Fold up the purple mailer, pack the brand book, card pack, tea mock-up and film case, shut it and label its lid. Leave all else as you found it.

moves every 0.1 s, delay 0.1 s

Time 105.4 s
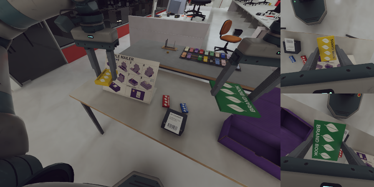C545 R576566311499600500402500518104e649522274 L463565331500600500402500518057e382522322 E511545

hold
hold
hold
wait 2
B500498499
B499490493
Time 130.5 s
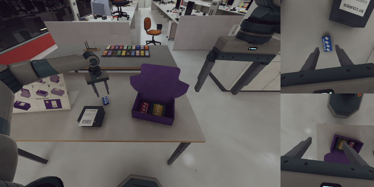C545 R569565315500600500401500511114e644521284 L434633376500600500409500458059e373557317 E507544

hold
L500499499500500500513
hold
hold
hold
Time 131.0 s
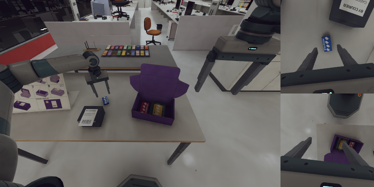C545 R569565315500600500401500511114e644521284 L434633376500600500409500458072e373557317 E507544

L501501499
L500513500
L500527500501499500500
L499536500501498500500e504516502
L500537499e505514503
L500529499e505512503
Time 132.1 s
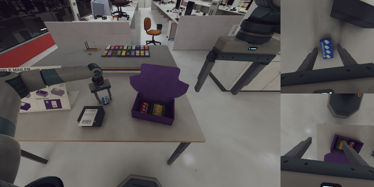C545 R569565315500600500401500511114e644521284 L434650377500600500410500456072e375564317 E507544

hold
hold
L501498500
hold
hold
L501499499
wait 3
L500499499500500500460
L500499499500500500460
L500499499500500500460
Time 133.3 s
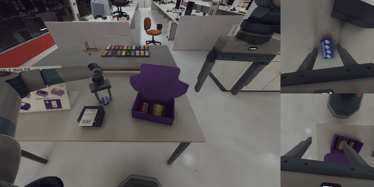C545 R569565315500600500401500511114e644521284 L434650377500600501410500456071e375564318 E507544

L500499499500500500490
hold
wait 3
L500490499
L501479499
L503460498500501500500
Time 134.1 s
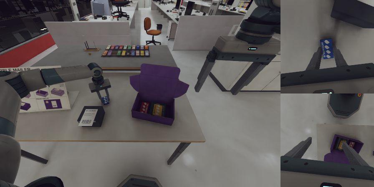C545 R569565315500600500401500511114e644521284 L434649377500600500410500456039e375564318 E507544

L508447495500503500500
L523445489500508500500e508476508
L538452483499514500500e516478514
L549460479499519501500e523481518
L553463477499521500500e528482520
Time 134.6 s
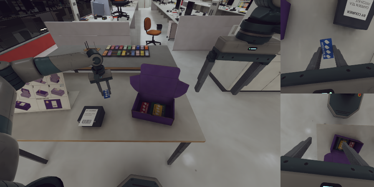C545 R569565315501600500401501511114e644521284 L444627373500600501405500468039e376555319 E507544

L555464477500521500500
L554464476500521500500
L554464476500520500500
L554465476499521500500
L555465476499521500500
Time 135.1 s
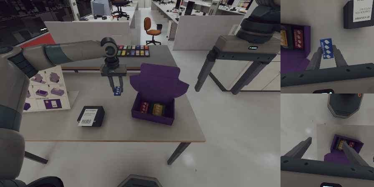C545 R569565315500600500401500511114e644521284 L468611363500600501400500500039e389546328 E507544

L551467478499520500500e541481517
L535477484500513500500e529486511
Le514494505
hold
hold
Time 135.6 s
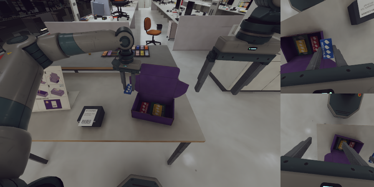C545 R569565315500600500401500511114e644521284 L485600356499600501402499522039e403539335 E507544

L499499499500500499500
L503502499
L519514500
L537529501
L549540501
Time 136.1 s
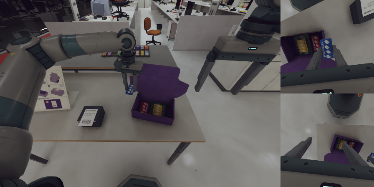C545 R569565315500600500401500511114e644521284 L489603357500600500402500522039e405540335 E507544

L550545501e548525515
L540551500e537527510
L527558499
L513564499
L505563500
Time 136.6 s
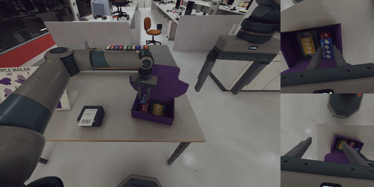C545 R569565315500600500401500511114e644520284 L507626357499600500402499522039e423551341 E507544

L500549500500500499500
L499529499
L499513499
L499506499
L499503499
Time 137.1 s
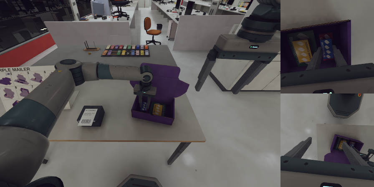C545 R569564315500600500401500511114e644520284 L508643357500600500402500522039e425563341 E507544

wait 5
L499499499
hold
hold
L499499499500500500510
hold
hold
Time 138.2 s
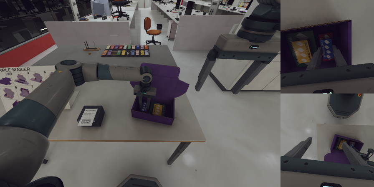C545 R569564315500600500401500511114e644520284 L508644357500600500402500522046e425564341 E507544

hold
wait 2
R498509523500495501460 L499473499e499482501
R497519547499490501460 L498446499e495468501
R497527563498486501463e482513529 L493427501500501499500e491457500
R497529567499485500500e479511529 L484429501500503500500e485459497
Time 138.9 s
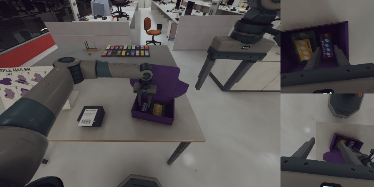C545 R569568323499600499400499505076e642524288 L508636358501600500402500522049e424559342 E507544

R497529567500485500500e477511529 L468435503500506500500
R496528566500485500500 L454443505500508500500
R496528566500485501500 L444449507499509500500
R496527563500486501500 L445452511499511501500
R498519544501490500500 L462454524499516501500
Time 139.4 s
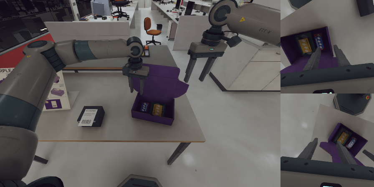C545 R567581353499600495402498482070e631530302 L493608359501600501405501531049e410543337 E507544

L484456540498521501500
L507460551497524501500
L520466553497524501500e552484513
L518479537499517501500
L509491518
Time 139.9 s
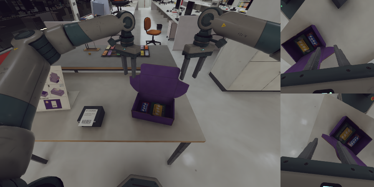C545 R567586364499600496404498473070e626533307 L486589377501600496419503559049e413535337 E507544

hold
L499500500501500500500
hold
hold
hold
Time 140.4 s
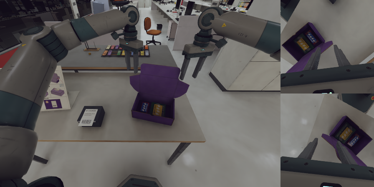C545 R567586364499600496404498473070e626533307 L488586382500600496424502565049e419533338 E507544

hold
R500499499
L500499499
hold
hold
R501513501501491500500 L501512502501510500521
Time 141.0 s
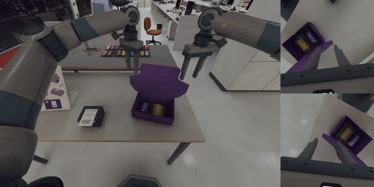C545 R567586365499600496404498473070e626533306 L489587382500600496424502565049e419533338 E507544

R501527502502484500500 L501525504502519499500
R501541502502485500500 L501540503501518499500
R501544501501491500500e504523501 L500544502501511500500
R500531499 L499533500
R500514498 L499515499
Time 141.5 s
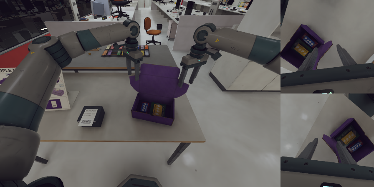C545 R567601365500600498410499457070e627540307 L489601383499600498438501579070e418541339 E507544

R499502498
hold
hold
hold
L500500499
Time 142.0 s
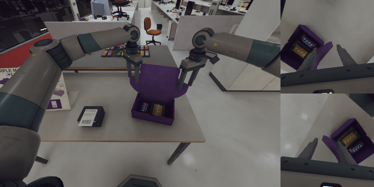C545 R567603365499600498410499457070e628542307 L489603383499600498438501579070e417543339 E507544

R499499498500501500460 L500499498500499500460
R499498497500504500460 L499499497500496500460
R498498494500513500467 L499499494500487500463
R496498491500525499500 L499499489500475500500
R492499487500535500497 L500499486500465500500e496499499
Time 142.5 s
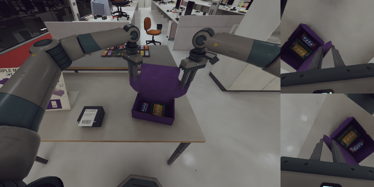C545 R567603364499600498406499466030e628542306 L489603382499600498431501572030e417543339 E507544

R490499487500539500500 L502499484500460500500e495496498
R489500488500541502500 L504499484499459499500
R488500489500541503500e502498498 L506500485498459497500
R487500491499541504500 L508500486497459496500
R486500493498541505500 L510500487497459496500
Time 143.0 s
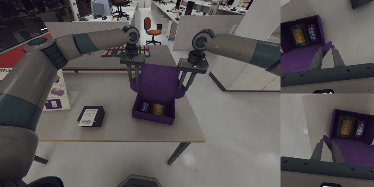C545 R563603360497600499402497521028e630541305 L490603376502600498403502525030e414542338 E507544

R485500494498541506500 L511500488496459496500
R485499496498541506500 L512499490495458496500
R486499498497541506500 L513499491495458496500e500499500
R486498500496541506490 L513498493494458496500
R487498502495542506497e499500501 L513498495493459496500
